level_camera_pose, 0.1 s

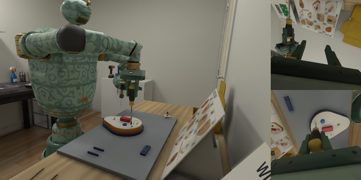R -10 169 750, 0 100 -1, -92 0 38, 29. L 11 182 958, 59 6 -81, 81 0 59, 56. Base. Camera 1150, 1 19 98, 100 -4 0
R498542437500600499408500538029 L503546490559506419581500559056 B500500500

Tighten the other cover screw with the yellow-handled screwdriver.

R498542437500600498401500489019
